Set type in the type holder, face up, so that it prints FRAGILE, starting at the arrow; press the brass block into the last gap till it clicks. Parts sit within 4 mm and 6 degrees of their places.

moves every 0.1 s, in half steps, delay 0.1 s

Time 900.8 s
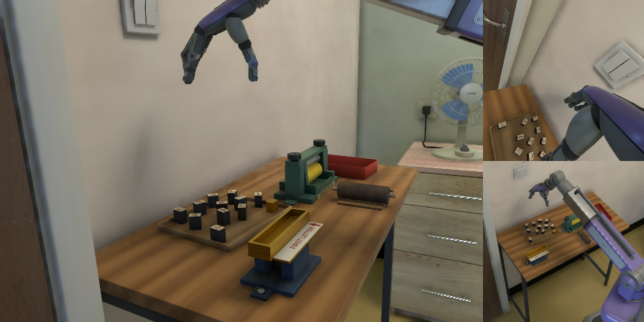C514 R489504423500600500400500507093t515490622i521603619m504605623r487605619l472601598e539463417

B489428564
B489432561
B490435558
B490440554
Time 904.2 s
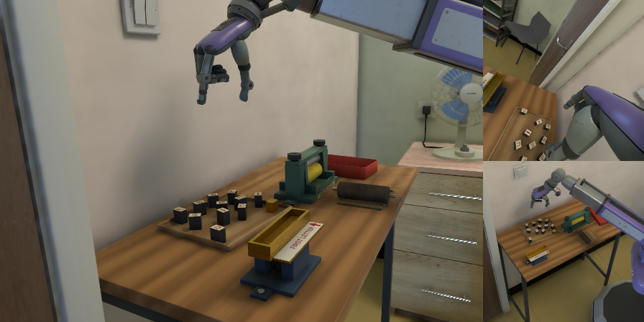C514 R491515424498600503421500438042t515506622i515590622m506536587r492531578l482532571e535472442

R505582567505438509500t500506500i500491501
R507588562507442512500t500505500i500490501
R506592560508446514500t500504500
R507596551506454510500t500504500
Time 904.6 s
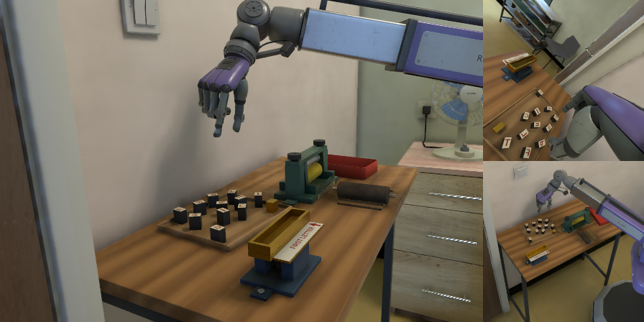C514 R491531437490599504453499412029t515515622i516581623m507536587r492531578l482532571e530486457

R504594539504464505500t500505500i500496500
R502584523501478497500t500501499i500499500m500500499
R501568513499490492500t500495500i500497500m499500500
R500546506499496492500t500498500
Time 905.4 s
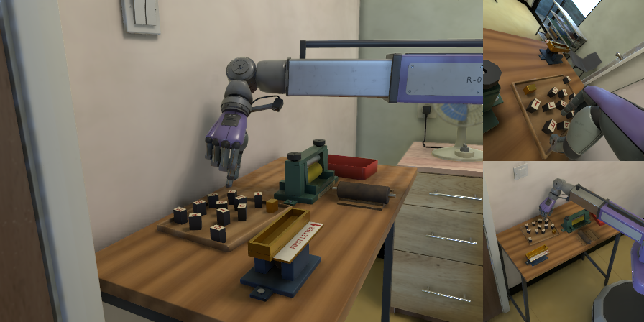C514 R492557445488599503479500402019t515521622i515573623m506536587r492531578l482532571e525508467

hold
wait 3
R503496501
hold
hold
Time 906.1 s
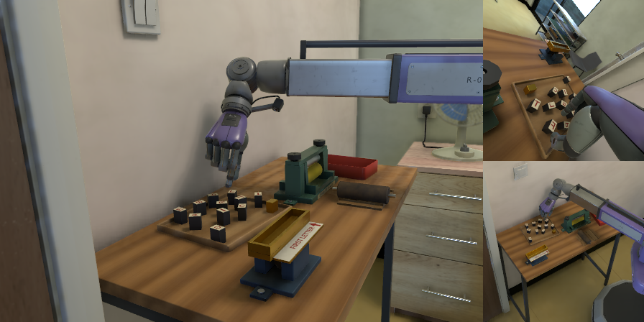C514 R492556445488599503479500402018t515522622i515573623m507536587r492531578l482532571e525507467

R500498500
hold
Ri500496500
R502516499499502498500t500503500i501490499
R499538498t500507500
R499544498t500510500
R499530498t500510500i500499500
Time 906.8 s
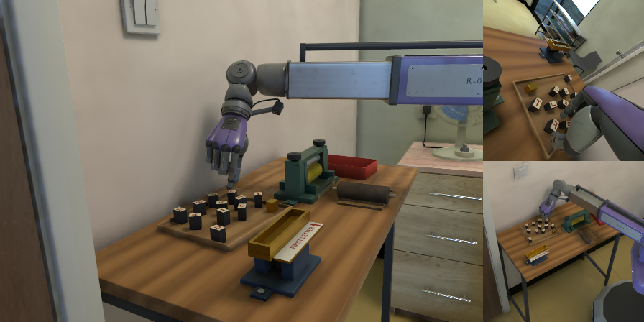C514 R492560445489599502478500402011t515524622i516565623m507536587r492531578l482532571e524510467

R500512500t500504500
Rt500500499i500501500
Rt501503498i501494499m500499498r500499497l501500498
Rt501508497i502489498m500498496r500499496l501499496
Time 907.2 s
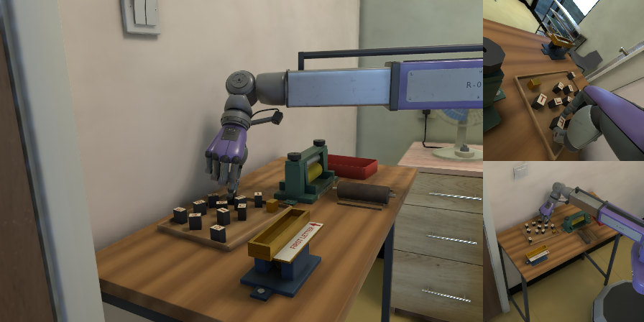C514 R491564445489599502478500402005t515531622i515566623m507536587r492531578l482532571e524514467

Rt501509497m500498496r500499496l502499496
Rt500511497i501489498m500498496r500499496l502499496
R502488499t501512497m500498496r500499496l502500496
R504472499500502500500i501488497m500498496r500499496l501499496
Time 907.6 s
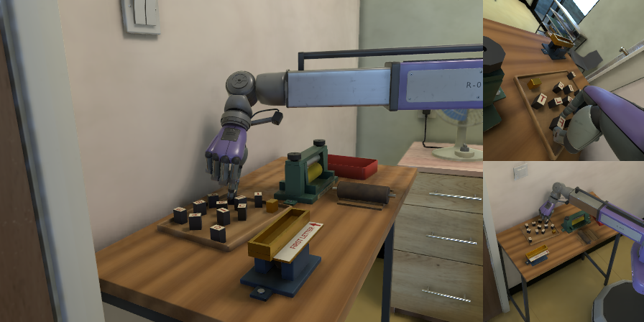C514 R491564445489599502478500402002t515532621i516563622m507534582r492530574l483531566e524514467

R508452486502514499500t502513496m500499496r500499496l501499496
R515436466502530499500m500499496r500499496l500499496
R523436444504550499500t501512496m500499496r500499496
R529448426506564498500m500499496r500499496
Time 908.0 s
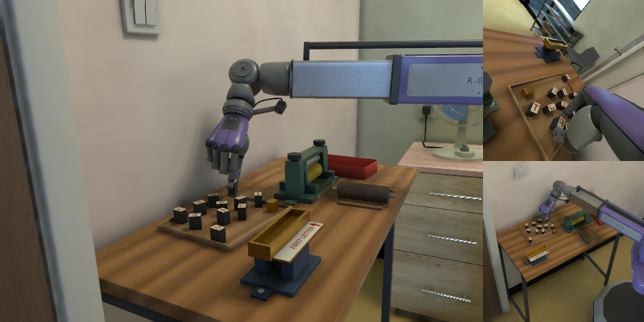C514 R493556443490599504469501405001t515532622i516563622m507532577r492529570l484530560e527507463

R533464420506572498500m500500496r500500496l500501499
R534474416506576498500
R534480416505576496500
R532486417504576494500m500500497r500500497l501500499
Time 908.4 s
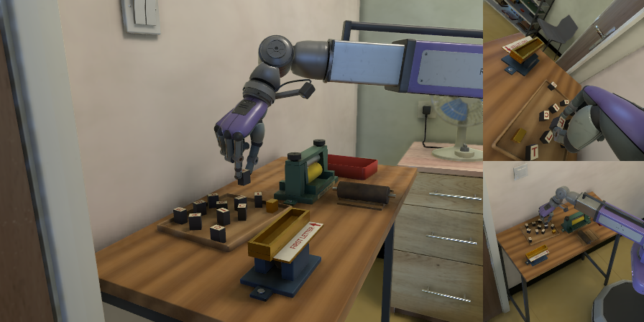C514 R499548428496599512430505429001t515532622i516563622m507532573r492528566l483531558e543500443

R533488419502578495500
R533488419502578495500
R533490419502578495500
R533494419502578493500
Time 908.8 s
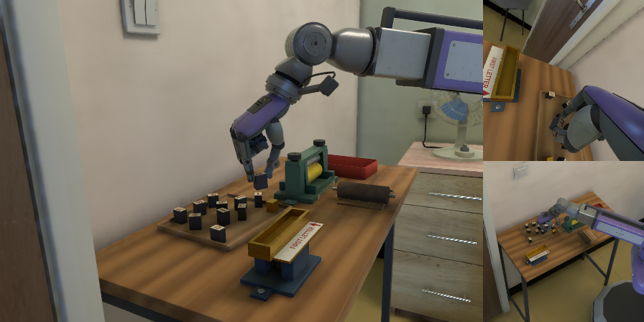C514 R506546412506599514404510474001t515532622i516563622m507532570r492528564l483531556e553497420

R532496421500576494500
R529496426498572494500
R525498437498562494500
R521500449498550494500
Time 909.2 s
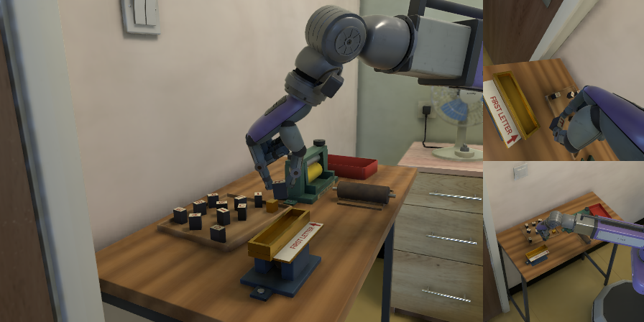C514 R512545396516598508404514524001t515532622i516563622m507532570r492528564l483531556e555495397

R517502466499536496500
R511502479499524498500
R505502492499512498500
hold
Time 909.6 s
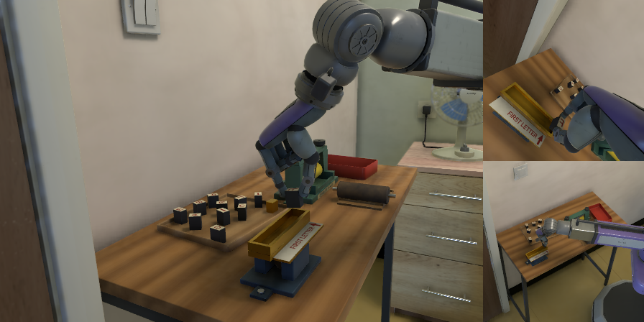C514 R516545388520598502414516549001t515532622i516563622m507532570r492528564l484531556e554495387

R501500502
hold
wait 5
R501502504
R501504504498502501500
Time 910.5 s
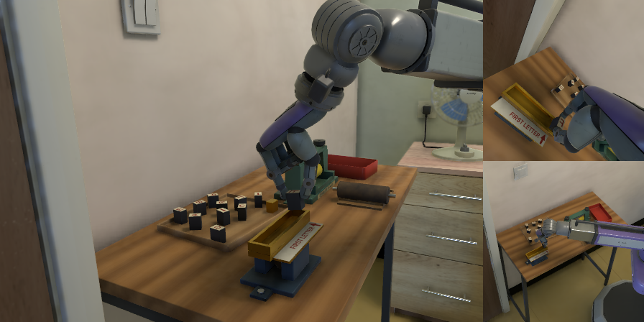C514 R516546387521598502415517551001t515532622i516563622m507532570r492528564l483531556e554495386

R501506504
R501506504
R500506504
R500502504501500502500
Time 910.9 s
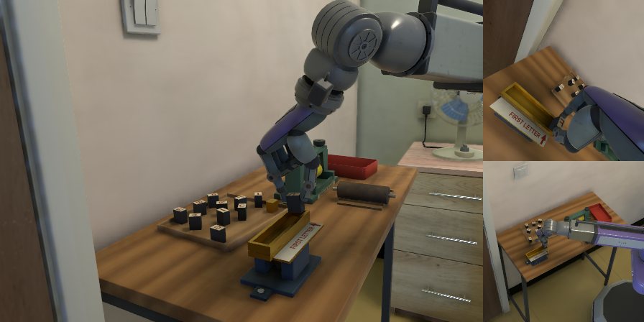C514 R516547387520598501416517551001t515532622i516563622m507532570r492528564l483531556e554497386

R501502502505500507500
R504504500507498512500
R508508499508498516500
R509510501508500516500
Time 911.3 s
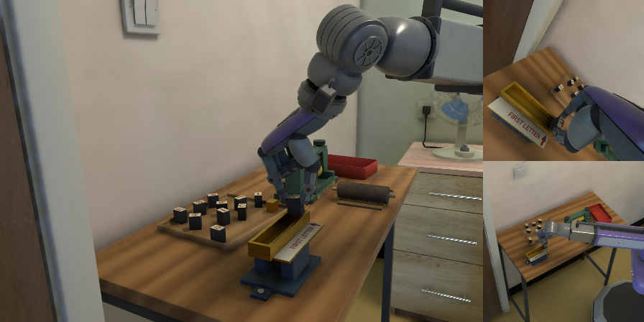C514 R516548387517599504415512551001t515531622i516563622m507532570r492528564l483531556e556498386

R507510502508500514500
R504506500506500510500
R503502501
hold
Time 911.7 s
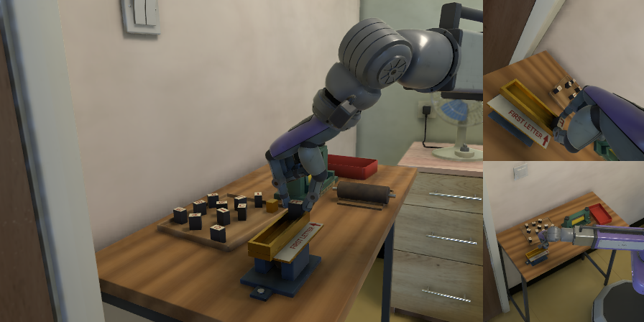C514 R517550388507599509414502551001t515532622i516563622m507532570r492528564l483531556e561502384

R501500502501500502500
hold
hold
Rt502512497r499501498
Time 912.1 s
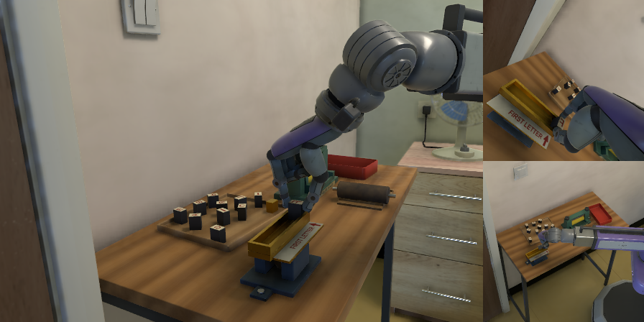C514 R517550388506599510414500551001t515532622i516563622m507532570r492528564l483531556e562503383

Rt501506499i501494499r500500499
R501498502t500500499i500501500r500500501
Rt500499500r500499500
hold
Rt500499500i500501500r500500499
hold
R501492504t500495500i500505500m500500501r500501500l500500501
R500478504t500494500i500507500m500500506r500500503l499500505
R488464520498494501500m500502510r499502507l500499507
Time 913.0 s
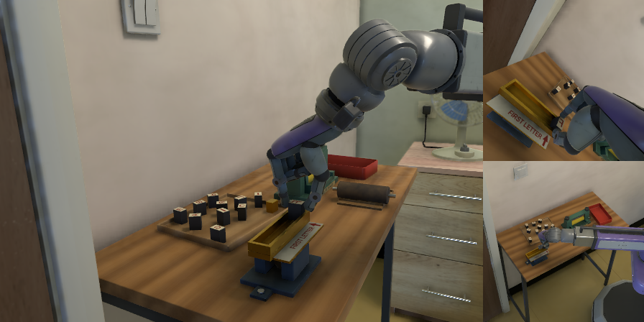C514 R517549388506599510414500551008t515527622i516567623m507532571r493528565l483530557e562502384

R472458543496484501500m500502507r499501507l500501509
R454464569494474502500i499501500m500501504l500501505
R443474586494468502500m500501503r499501503l500501503
R437488593494466502500r500501503l500501502
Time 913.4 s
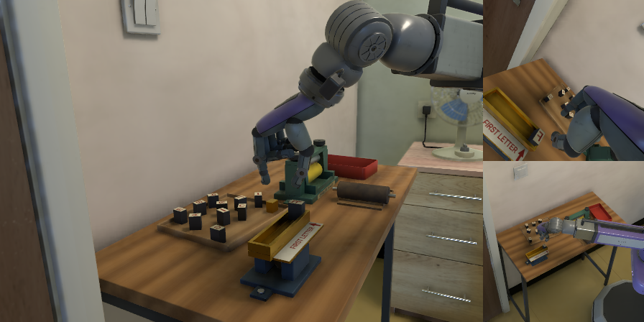C514 R509542399504600507407501538014t515524622i515572623m507534580r492530574l482531565e557496397

R436498596493464503500m499501503r500501503l500501502
R434508596493464503500m499501503r500501503l500501502
R436518596493464505500m500501503l500501504
R440530588493468505500m500501503
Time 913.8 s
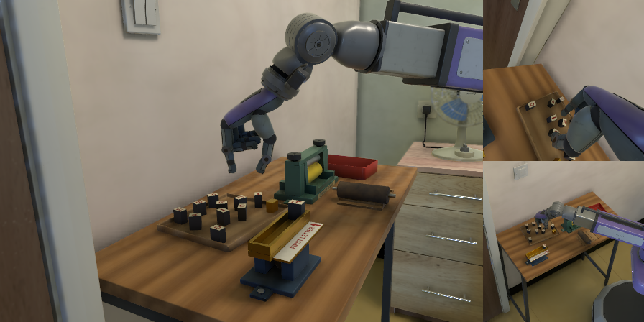C514 R498543414502600504402501517015t515523622i515572623m506535583r492531577l482532567e550496413

R447546579494470502500m500501503
R461556560496478501500
R478562537498486501500
R491552516498494501500m500501501
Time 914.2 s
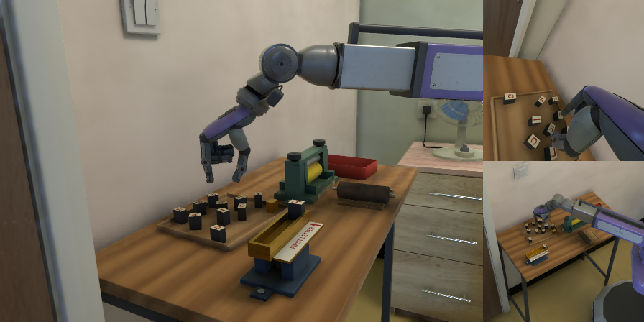C514 R488552428500600501400500499015t515523622i515572623m506536586r492531578l482532570e541503432

R498538505
R501520502
hold
R502500499
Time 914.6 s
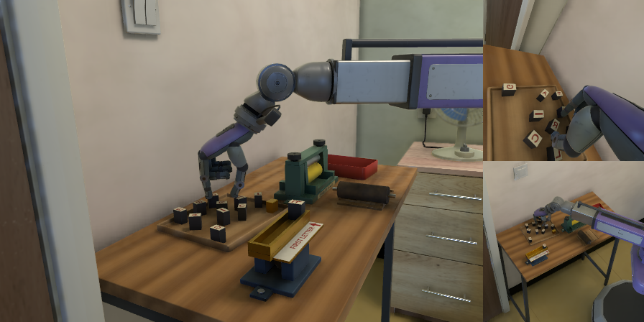C514 R487559429500600500400500497016t515523622i515572623m506536587r492531578l482532570e540510434

R502500499
hold
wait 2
R500516500t500503500i500498500
R500530500t500507500i500494500
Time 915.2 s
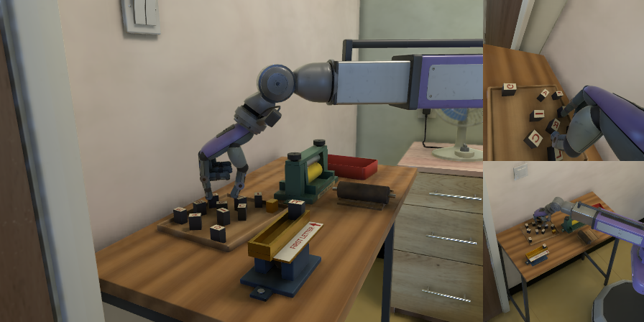C514 R487559429500600500400500497016t515523622i515572623m506536587r492531578l482532570e540510434

R500528500t500510500i501491499
R500512500t500501500i500497500
Rt501504498i501495499m500499498r500500498l500500499
Rt501508497i501492499m500498496r500499496l501499497
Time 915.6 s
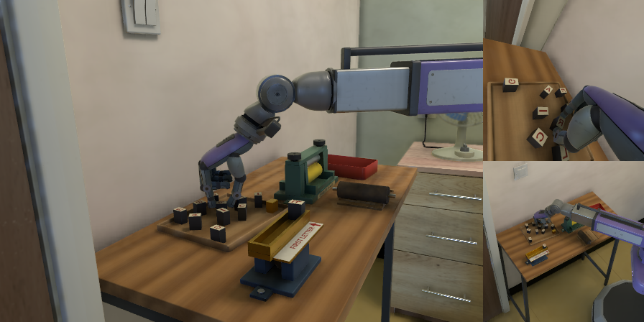C514 R487564429500600500400500497006t515530622i515565623m506536587r492531578l482532570e539514434

Rt501511497i501489498m500498496l501499496
Rm500498496r500499496l502499496
R501484502t501511497i502488497m500498496r500499496l501500496
R502464499500502500500t501512497m500498496r500499496l501500496
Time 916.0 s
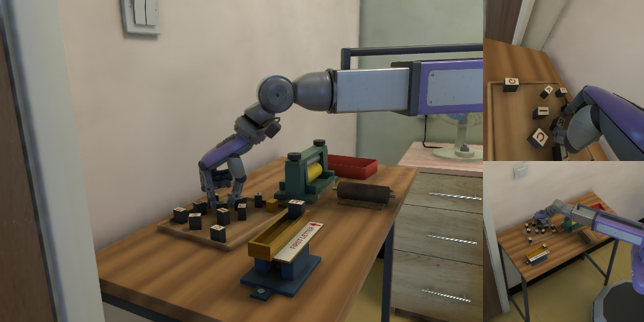C514 R487564429500600500400500497002t515531621i516563622m506534583r492530575l483531566e539514434

R507432491500504500500m500499496r500499496l501499496
R515408477499508498500m500499496r500499496l501500496
R529404454500516496500t501512496m500499496r500499496
R542414430499526492500m500499496r500499496l500500498
